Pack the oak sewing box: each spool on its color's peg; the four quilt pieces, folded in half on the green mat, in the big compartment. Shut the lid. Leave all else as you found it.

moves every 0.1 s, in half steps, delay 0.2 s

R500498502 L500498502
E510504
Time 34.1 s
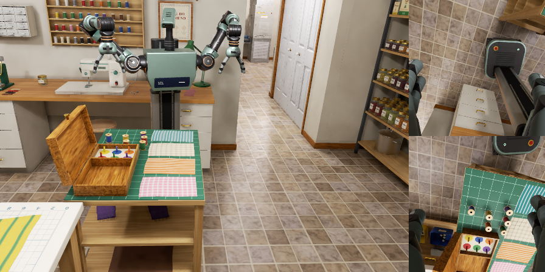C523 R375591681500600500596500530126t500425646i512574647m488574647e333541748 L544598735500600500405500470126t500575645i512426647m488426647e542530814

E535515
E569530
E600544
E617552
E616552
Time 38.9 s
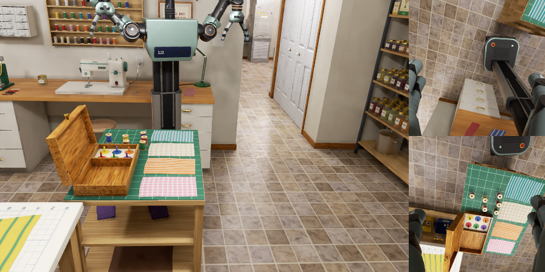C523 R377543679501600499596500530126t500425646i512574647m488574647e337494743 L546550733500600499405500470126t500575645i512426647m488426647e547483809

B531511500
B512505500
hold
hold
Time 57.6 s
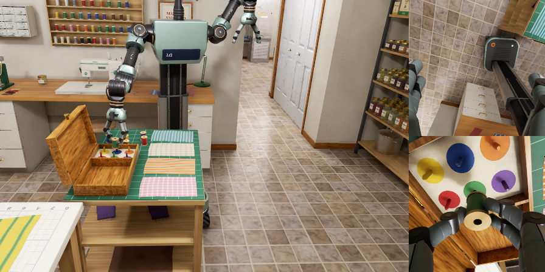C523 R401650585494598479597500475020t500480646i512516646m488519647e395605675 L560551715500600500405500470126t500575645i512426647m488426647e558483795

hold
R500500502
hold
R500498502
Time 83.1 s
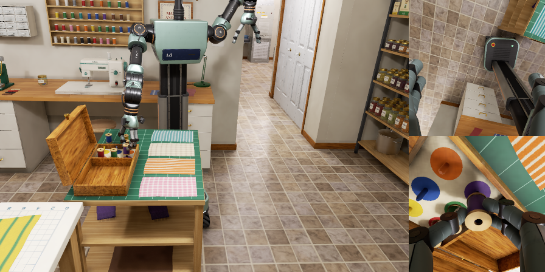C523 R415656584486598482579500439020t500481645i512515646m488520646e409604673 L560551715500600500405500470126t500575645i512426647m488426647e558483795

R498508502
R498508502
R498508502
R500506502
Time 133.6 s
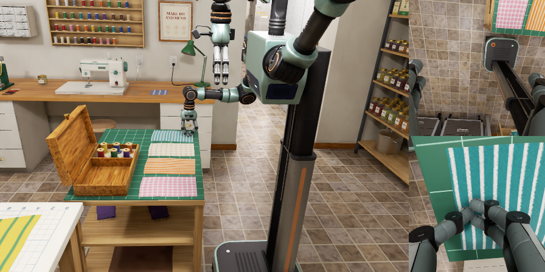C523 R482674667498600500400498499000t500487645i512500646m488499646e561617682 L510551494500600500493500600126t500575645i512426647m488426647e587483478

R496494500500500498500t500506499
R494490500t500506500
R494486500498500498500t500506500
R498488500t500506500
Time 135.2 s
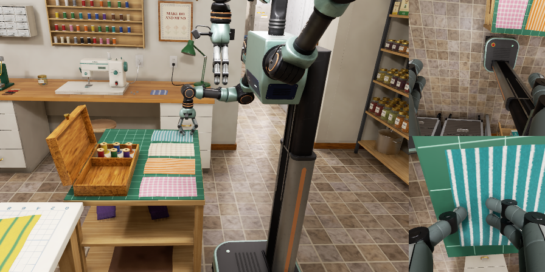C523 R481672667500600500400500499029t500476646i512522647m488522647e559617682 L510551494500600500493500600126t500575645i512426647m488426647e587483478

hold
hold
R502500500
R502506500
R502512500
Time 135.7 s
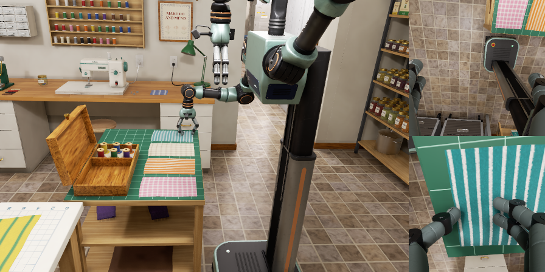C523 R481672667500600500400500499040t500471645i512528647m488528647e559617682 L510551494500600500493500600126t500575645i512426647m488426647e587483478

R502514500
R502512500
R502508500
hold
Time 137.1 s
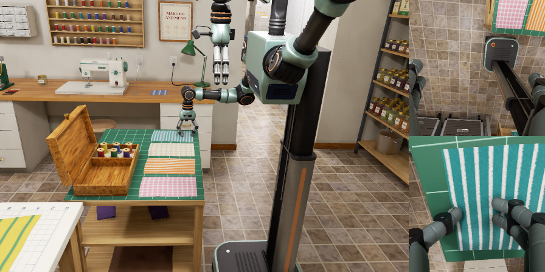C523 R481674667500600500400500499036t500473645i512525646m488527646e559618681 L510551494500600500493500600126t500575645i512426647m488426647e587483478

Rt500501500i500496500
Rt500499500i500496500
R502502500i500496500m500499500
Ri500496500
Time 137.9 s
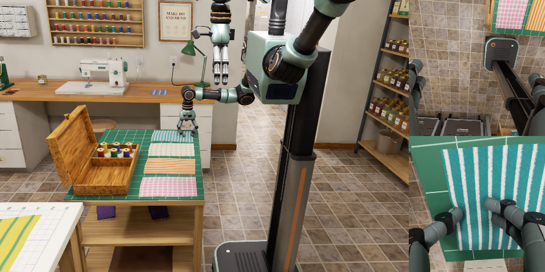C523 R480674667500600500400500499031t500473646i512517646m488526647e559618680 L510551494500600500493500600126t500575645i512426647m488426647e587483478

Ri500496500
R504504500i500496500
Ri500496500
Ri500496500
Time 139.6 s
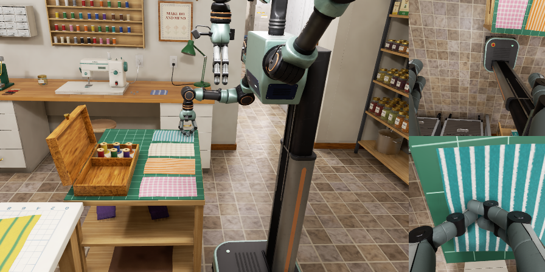C523 R481675667500600500400500499000t500492640i512497643m488507641e559618680 L510551494500600500493500600126t500575645i512426647m488426647e587483478

Rt500500502i500502502m500499502
Rt500502501m500498501
Rt500495501i500516501m500506501
R504500500t500485500i500527499m500517500
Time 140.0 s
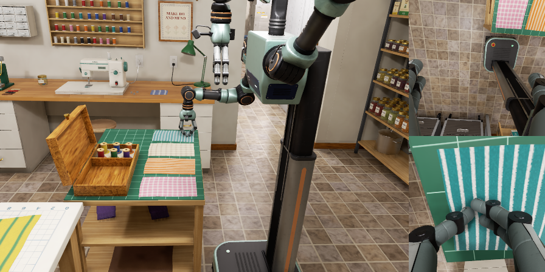C523 R481674667500600500400500499000t500488645i512501646m488510646e559618680 L510551494500600500493500600126t500575645i512426647m488426647e587483478

R504496500t500473500i500537498m500528500
R502488500t500463498i500537497m500538497
R500482500t500468498i500529500m500536497
R498480502t500483499i500517501m500519499
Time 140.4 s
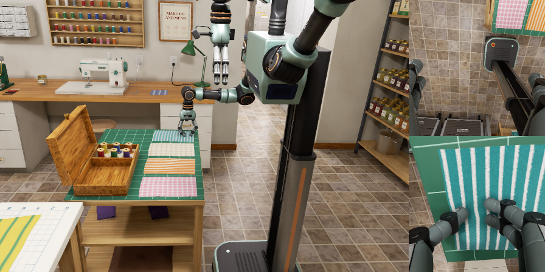C523 R481674667500600500400500499030t500475645i512523646m488522646e559618681 L510551494500600500493500600126t500575645i512426647m488426647e587483478

R494482502t500495501m500506501
R486486499i500502501m500498502
R482492499t500502501
R478496498
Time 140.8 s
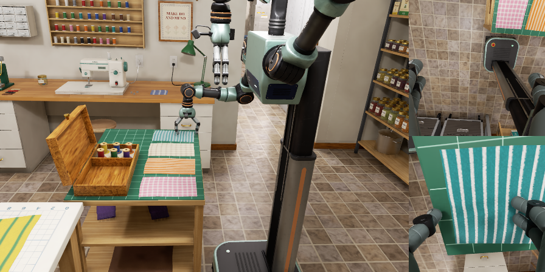C523 R480671667500600500400500499088t500447644i512550646m488553645e558617682 L510551494500600500493500600126t500575645i512426647m488426647e587483478

R476498500
R474498500
R476498500
R476498500
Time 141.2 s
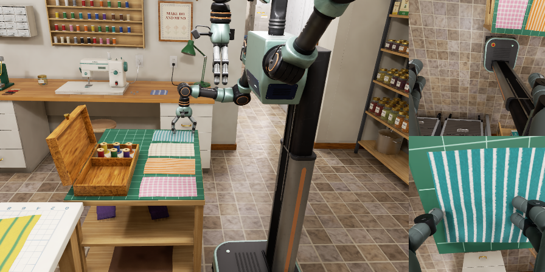C523 R475670667500600499400500499085t500449645i512551647m488551647e553618679 L510551494500600500493500600126t500575645i512426647m488426647e587483478

R476498500
R476498500
R474498500
R474498500
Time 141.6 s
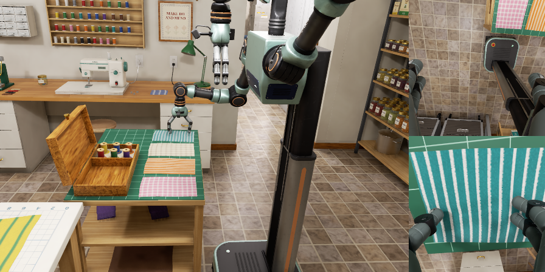C523 R470670667500600499400500499085t500449645i512551647m488551647e548619676 L510551494500600500493500600126t500575645i512426647m488426647e587483478

R478500500
R480502501
R484504501
R492510499
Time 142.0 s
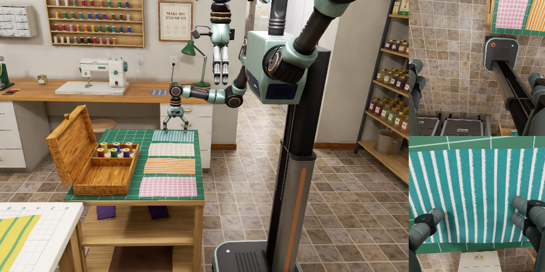C523 R464670667500600499400500499085t500449645i512551647m488551647e543620673 L510551494500600500493500600126t500575645i512426647m488426647e587483478

R498514500
R500512500
R502506500
hold
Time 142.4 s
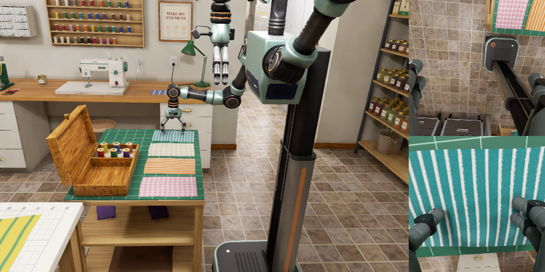C523 R461672667500600499400500499085t500449645i512551647m488551647e541620671 L510551494500600500493500600126t500575645i512426647m488426647e587483478

hold
hold
R502502500
R502508500
R502512500
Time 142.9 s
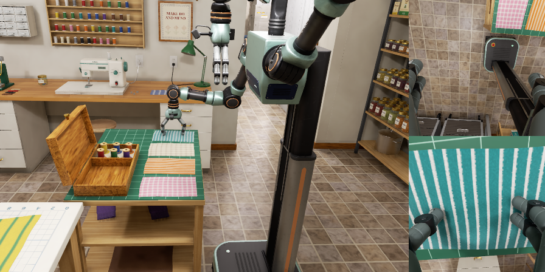C523 R461673667500600500400500499085t500449645i512551647m488551647e541620671 L510551494500600500493500600126t500575645i512426647m488426647e587483478

R502510500
hold
R502508502500500498500
Rt500499500
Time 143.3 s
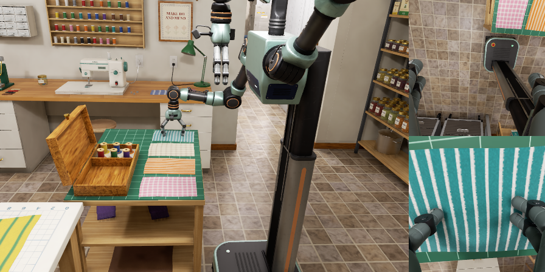C523 R461674667499600500400499499085t500449645i512550646m488550646e541620670 L510551494500600500493500600126t500575645i512426647m488426647e587483478

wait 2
R504506500
hold
Rt500500501
hold
Rm500501501
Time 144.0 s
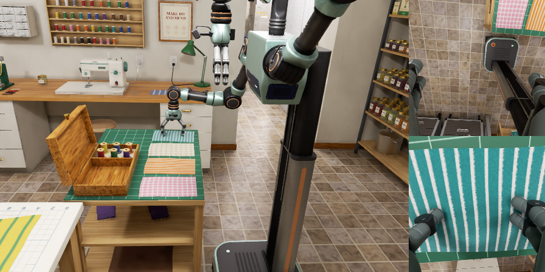C523 R461674667499600500400499499084t500448645i512550646m488550646e541621670 L510551494500600500493500600126t500575645i512426647m488426647e587483478

Ri500499500m500500501
Rt500509500i500491500m500491500
Rt500512500i500488500m500488500
Ri500488500
Rt500498500i500488500m500502500
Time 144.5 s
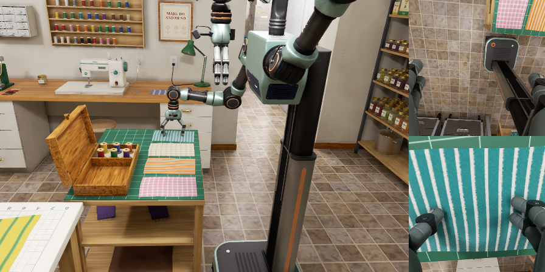C523 R461674667499600500400499499083t500449646i512548646m488550647e541620670 L510551494500600500493500600126t500575645i512426647m488426647e587483478

Rt500503500i500497500m500496500
Rt500513498i500491499m500489499
Rt500523497i500484498m500482498
Rt500524496i500481498m500480498
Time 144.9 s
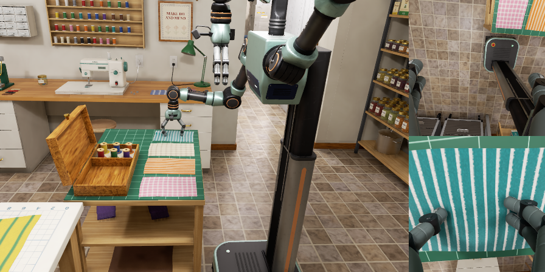C523 R461674667499600500400499499072t500453646i512541646m488544647e540620670 L510551494500600500493500600126t500575645i512426647m488426647e587483478

Rt500521495i500480497m500480497
Rt500515496i500484497m500482497
Rt500506500i500491499m500487499
Rt500500502i500497501
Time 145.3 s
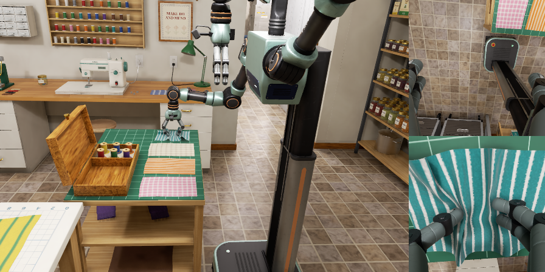C523 R461675667499600500400499499033t500477642i512524644m488530645e541621670 L510551494500600500493500600126t500575645i512426647m488426647e587483478

Rt500496503i500500502m500497501
R502498500500500500500t500497502m500497501
Rt500499501i500499501m500496501
hold
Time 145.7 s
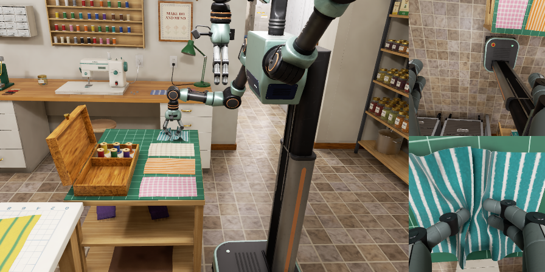C523 R461675667499600500400499499019t500482643i512516644m488521644e541621670 L510551494500600500493500600126t500575645i512426647m488426647e587483478

Rt500501500i500498500m500496500
Rt500502500i500498500
R502498500500500500500
Rt500502500i500498500m500496500
Rt500502500
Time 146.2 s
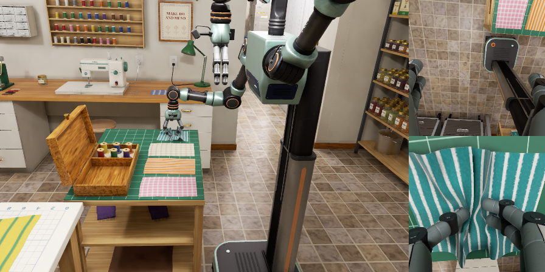C523 R461674667499600500400499499018t500481643i512514645m488518646e541621670 L510551494500600500493500600126t500575645i512426647m488426647e587483478

Rt500502500i500498500m500497500
Rt500500501i500499500m500499499
Rt500489503i500512503m500511502
Rt500472503i500530503m500528502
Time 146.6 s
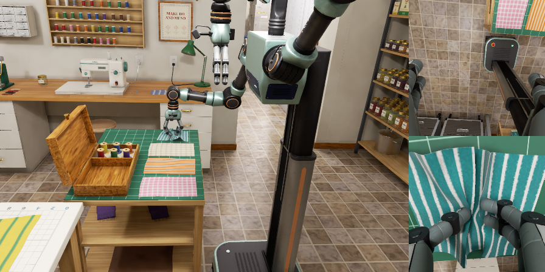C523 R461674667499600500400499499013t500484643i512513645m488515646e541621670 L510551494500600500493500600126t500575645i512426647m488426647e587483478

Rt500464501i500533502m500532502
Rt500467499i500534499m500532499
Rt500475497i500530497m500526497
Rt500492499i500525496m500520496
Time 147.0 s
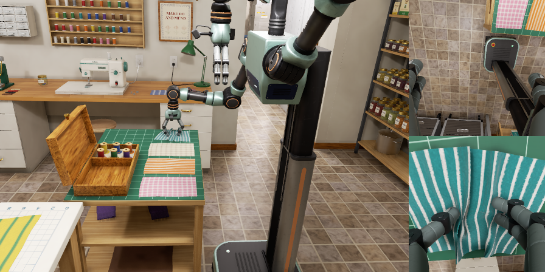C523 R461674667499600500400499499054t500463647i512532648m488536648e541620670 L510551494500600500493500600126t500575645i512426647m488426647e587483478

Rt500501500i500518496m500503499
Ri500499500m500495501
Rt500504501i500492502
Rt500503501i500490502
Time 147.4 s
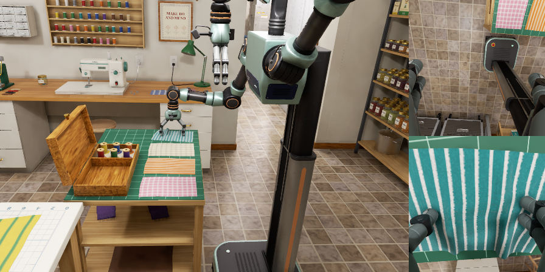C523 R461675667499600500400499499102t500442645i512562644m488560645e541621670 L510551494500600500493500600126t500575645i512426647m488426647e587483478

Rt500500501i500495502
Rt500506501i500494501m500494501
Rt500512501i500490501m500489501
R504500500t500502500i500495500m500496500
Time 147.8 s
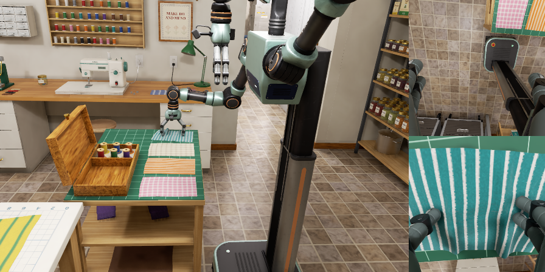C523 R461674667499600500400499499092t500445646i512555646m488554647e541621670 L510551494500600500493500600126t500575645i512426647m488426647e587483478

R506496500498500498500t500508500i500490500m500490500
R506486500t500507499i500489499m500489499
R508476501t500508500i500489500m500489500
R518476501t500507500i500488500m500488500
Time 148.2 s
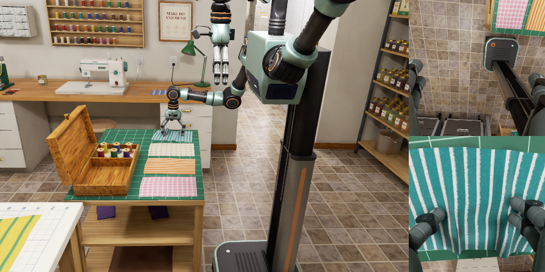C523 R461674667500600500400500499079t500450646i512547647m488547647e540620670 L510551494500600500493500600126t500575645i512426647m488426647e587483478

R528484502t500506500i500488500m500488500
R538492501t500511500i500495500m500495500
R540496501t500512500i500495500m500495500
R542498501t500507499i500494499m500494499
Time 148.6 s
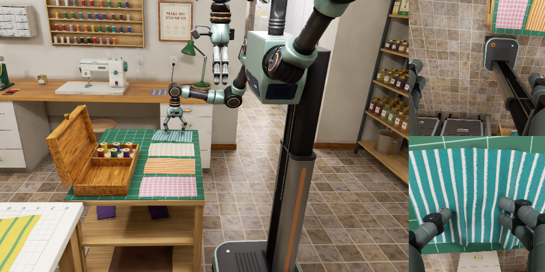C523 R464670667500600500400500499056t500460646i512533647m488532647e543620673 L510551494500600500493500600126t500575645i512426647m488426647e587483478

R542498501t500501500i500499500m500499500
R544498499t500505499i500497499m500497499
R544498499t500513497i500493498m500493498
R542500501t500501500i500499500m500499500
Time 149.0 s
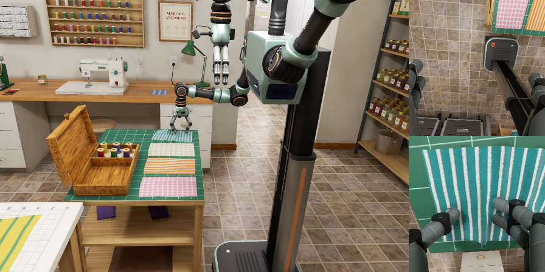C523 R472670667500600500400500499040t500469645i512527646m488527646e551619678 L510551494500600500493500600126t500575645i512426647m488426647e587483478

R538502501t500498501i500502501m500502501
R526510500
R516516501
R506516500t500499500
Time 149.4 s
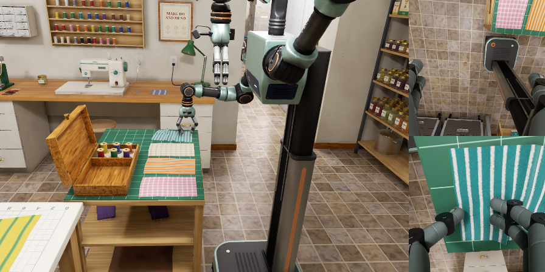C523 R481670667500600500400500499034t500474645i512525646m488525646e559616683 L510551494500600500493500600126t500575645i512426647m488426647e587483478

R502510500
hold
hold
hold
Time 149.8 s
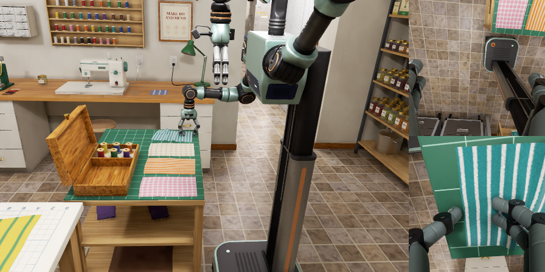C523 R483673667500600500400500499037t500472646i512527647m488526647e561617682 L510551494500600500493500600126t500575645i512426647m488426647e587483478

R496498498
R488498495
R482498493502500500500
R484498495
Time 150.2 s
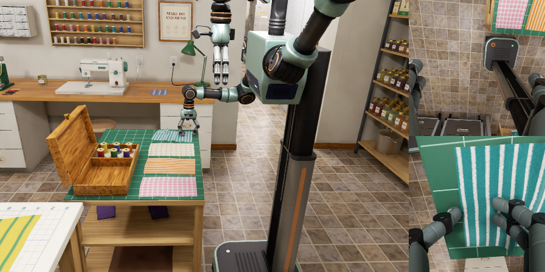C523 R482673667500600500400500499038t500472646i512527647m488526647e560617682 L510551494500600500493500600126t500575645i512426647m488426647e587483478

R492498495
hold
hold
hold
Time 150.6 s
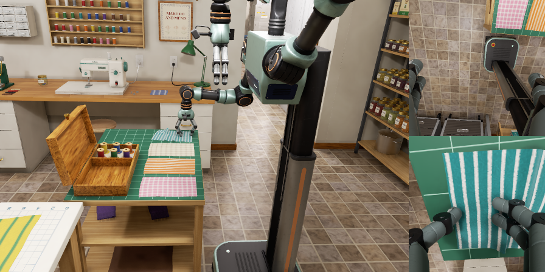C523 R479673666500600500400500499038t500472646i512527647m488526647e557619678 L510551494500600500493500600126t500575645i512426647m488426647e587483478

hold
R500500500
R502500502
hold
hold
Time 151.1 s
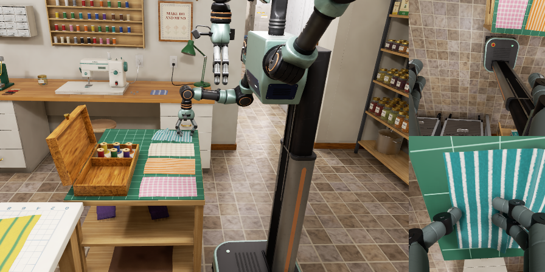C523 R479673666500600501400500499038t500472646i512527647m488526647e557619678 L510551494500600500493500600126t500575645i512426647m488426647e587483478

hold
R502500500
R500506500
R500508500
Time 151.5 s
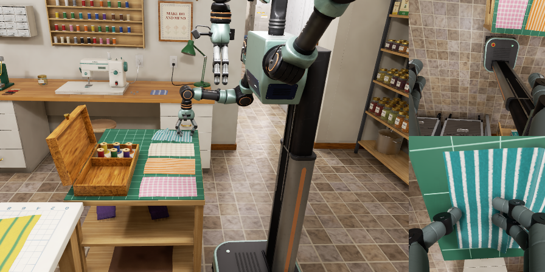C523 R479673666500600500400500499038t500472646i512527647m488526647e557619679 L510551494500600500493500600126t500575645i512426647m488426647e587483478

R502506500
R502506500
hold
Rm500502500
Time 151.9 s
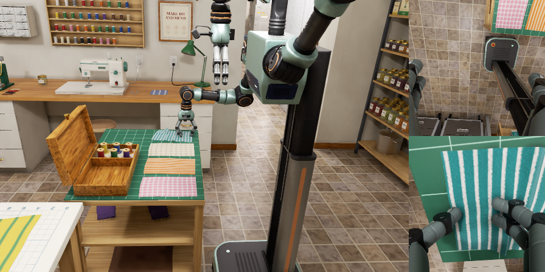C523 R479674666500600501400500499037t500472645i512526646m488526646e557619678 L510551494500600500493500600126t500575645i512426647m488426647e587483478

R502506500
hold
Ri500502501m500502501
Rm500502501
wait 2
Rt500505500i500496500m500496500
hold
Rm500495500
Rt500500499i500495500m500495500
Rm500495500
Rm500495500
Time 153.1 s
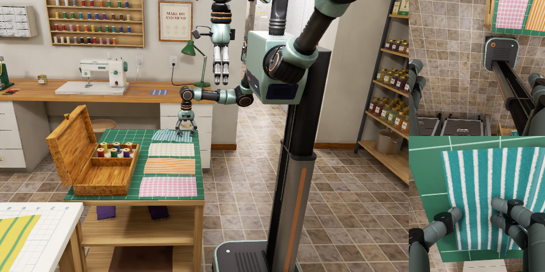C523 R479674666500600501400500499035t500472646i512525646m488524646e557619678 L510551494500600500493500600126t500575645i512426647m488426647e587483478

Ri500495500m500495500
Rt500499500m500495500
Ri500496500m500495500
Ri500495500m500495500
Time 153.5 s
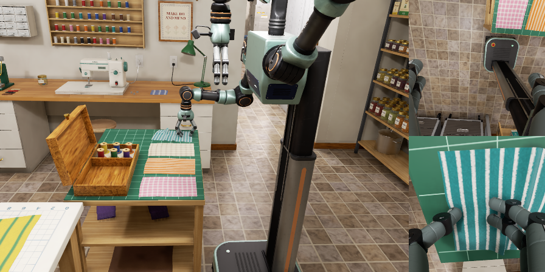C523 R478674666499600501400499499032t500472645i512522646m488520647e557619678 L510551494500600500493500600126t500575645i512426647m488426647e587483478

Rm500499500
Ri500495500
Rt500499501i500495500
R508508501498502498500
Rt500504500i500496499m500495499
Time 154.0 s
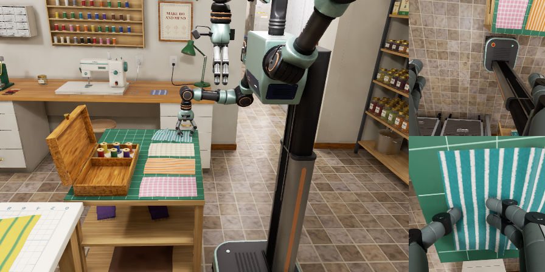C523 R478674666499600501400499499031t500471645i512519647m488520647e557619678 L510551494500600500493500600126t500575645i512426647m488426647e587483478

Rt500513496i500490496m500489496
Rt500521493i500483494m500483494
R506506500t500521492i500482493m500485494
Rt500514495i500487495m500489496
